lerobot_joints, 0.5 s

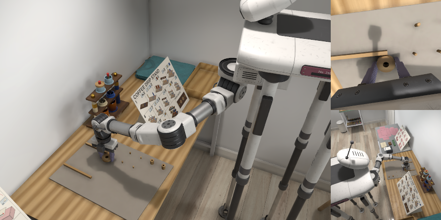R joints -66 87 107 86 92 73 75, 750 224 24, 0 0 -100, -100 10 0, 47. Torso joints 685. Base. Camera 229 1088 1126, 20 -74 -64, -96 -28 1
{"j1.pos": -66.0, "j2.pos": 86.8, "j3.pos": 107.0, "j4.pos": 85.9, "j5.pos": 91.8, "j6.pos": 72.9, "j7.pos": 74.9, "grip.pos": 42, "t1.pos": 684.6, "forward.pos": 0.0, "left.pos": 0.0, "turn_left.pos": 0.0}

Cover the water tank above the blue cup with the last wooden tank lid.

{"j1.pos": -65.7, "j2.pos": 93.6, "j3.pos": 101.4, "j4.pos": 89.6, "j5.pos": 86.0, "j6.pos": 78.7, "j7.pos": 72.4, "grip.pos": 38, "t1.pos": 684.6, "forward.pos": -0.1, "left.pos": 0.2, "turn_left.pos": 0.0}
